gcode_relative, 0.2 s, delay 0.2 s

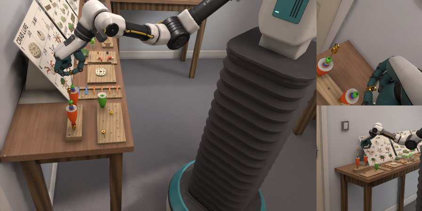R 567 -458 182, -1 -1 -100, 95 -32 0, 0, tips 18 35 106, 19 56 108, 6 44 64, -10 41 57, -22 41 52. Base. Camera 949 247 691, -61 -49 -62, -68 72 10

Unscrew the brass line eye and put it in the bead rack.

G91 G1 X0.5 Y1.5 Z0.9 A0.1 B0.0 C18.0 S0.3
M100 (middle) 0.0 0.8 -0.9
